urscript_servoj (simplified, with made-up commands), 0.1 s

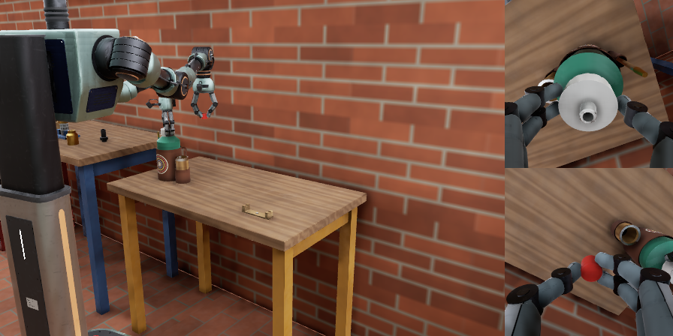R joints 65 -14 45 -6 -111 -100, 668 -97 298, 0 0 -100, -35 94 0, 13, tips 0 -15 145, 12 15 145, -12 16 145. L joints 57 -15 45 -8 -102 -122, 660 91 216, 0 0 -100, 68 73 0, 58, tips 0 38 145, 12 -37 146, -12 -37 146. Torso joints 766. Base. Camera -943 -1101 623, 86 42 -28, 44 -90 -1
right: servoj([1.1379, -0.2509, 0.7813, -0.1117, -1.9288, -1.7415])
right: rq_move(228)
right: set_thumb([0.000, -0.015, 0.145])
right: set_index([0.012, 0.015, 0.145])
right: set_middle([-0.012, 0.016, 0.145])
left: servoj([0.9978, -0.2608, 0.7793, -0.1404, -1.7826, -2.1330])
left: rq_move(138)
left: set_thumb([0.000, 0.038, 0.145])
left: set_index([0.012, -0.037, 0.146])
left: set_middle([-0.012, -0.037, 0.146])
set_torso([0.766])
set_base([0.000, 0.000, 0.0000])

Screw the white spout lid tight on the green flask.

right: rq_move(255)
right: set_thumb([0.000, 0.004, 0.136])
right: set_index([0.012, -0.001, 0.139])
right: set_middle([-0.012, -0.002, 0.138])
left: servoj([0.9976, -0.2614, 0.7800, -0.1415, -1.7820, -2.1330])
left: rq_move(112)
left: set_thumb([0.000, 0.044, 0.145])
left: set_index([0.012, -0.042, 0.146])
left: set_middle([-0.012, -0.043, 0.146])
set_base([0.000, 0.000, 0.0002])
